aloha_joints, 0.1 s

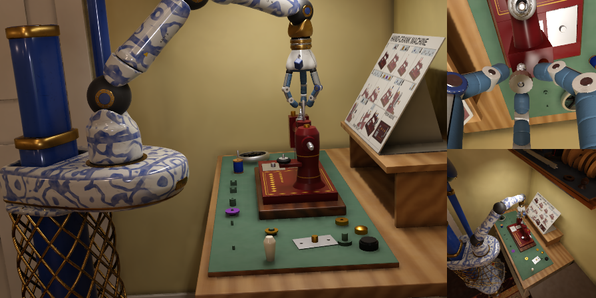R joints -24 38 28 75 -17 72 -109, 459 368 246, 0 0 -100, -95 32 0, 30, tips 0 -23 147, 20 11 147, -20 12 146. Torso joints 519. Base. Camera 888 -1104 482, -41 88 -23, 91 41 -7
[-0.410, 0.660, 0.497, 1.303, -0.300, 1.254, -1.902, 0.21, 0.000, -0.023, 0.147, 0.020, 0.011, 0.147, -0.020, 0.012, 0.146, 0.519, 0.000, 0.000, 0.000]

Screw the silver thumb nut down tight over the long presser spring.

[-0.411, 0.660, 0.496, 1.302, -0.300, 1.254, -1.901, 0.20, 0.000, -0.021, 0.147, 0.017, 0.010, 0.147, -0.018, 0.011, 0.146, 0.519, 0.000, 0.000, 0.000]
